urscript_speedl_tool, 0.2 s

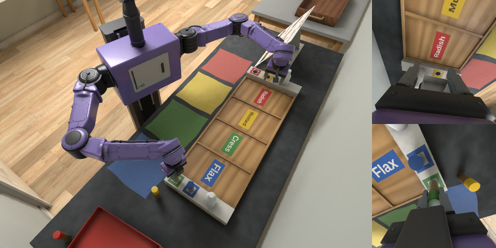R -68 884 348, -1 100 0, -77 -1 -64, 27. L 426 818 820, 13 97 22, -86 0 51, 68. Base. Camera 1800, -2 83 56, 100 3 0

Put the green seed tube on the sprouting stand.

speedl(in_tool([-0.001, -0.001, 0.024, 0.00, 0.00, 0.00]), a=5) # right
rq_move(255) # right
speedl(in_tool([0.000, 0.000, 0.000, 0.00, 0.00, 0.00]), a=5) # left
rq_move(72) # left
set_base([0.000, 0.000, 0.00])
